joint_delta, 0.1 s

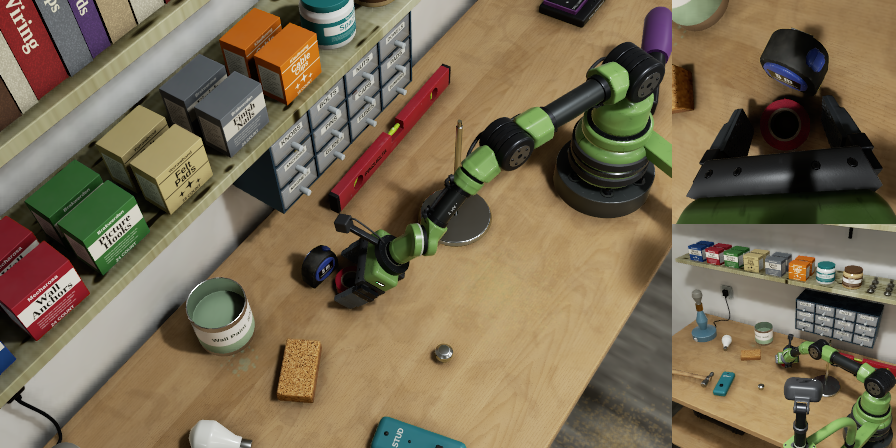R joints 0 86 48 115 -32 -70, 519 -83 24, 54 -45 -71, -64 -77 0, 85. Camera 857 602 1179, -26 -55 -79, -84 53 -9

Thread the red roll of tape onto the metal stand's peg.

R500500500500500500467
